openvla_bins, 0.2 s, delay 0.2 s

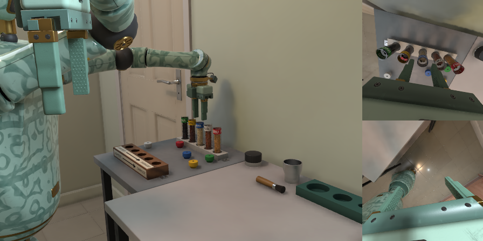R -134 -33 427, 3 97 25, 4 25 -97, 110. L 73 -19 1376, 3 97 25, 53 20 -82, 44. Base. Camera 1261, -3 -97 -25

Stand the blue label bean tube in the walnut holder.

128 128 128 128 128 128 255 128 136 130 128 128 128 101 128 128 128
